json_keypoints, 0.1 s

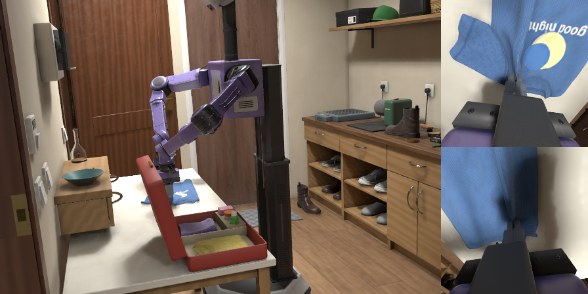R 389 -107 23, 0 0 -100, 100 -5 0, 3. L 401 147 23, 0 0 -100, -100 4 0, 3. Base. Camera 605 2077 619, -22 -96 -20, -97 24 -7
{"right": {"points": [388.2, -107.3, 143.5, 377.1, -106.3, 23.4, 400.2, -107.4, 23.5]}, "left": {"points": [401.5, 147.6, 143.2, 389.5, 147.6, 23.2, 412.9, 146.6, 23.2]}, "base": [0.0, 0.0, 0.000]}

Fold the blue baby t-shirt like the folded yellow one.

{"right": {"points": [379.5, -107.0, 173.3, 369.4, -106.3, 53.3, 390.3, -107.2, 53.4]}, "left": {"points": [393.0, 149.0, 173.1, 382.2, 149.0, 53.1, 403.4, 148.1, 53.0]}, "base": [-0.1, 0.0, 0.000]}
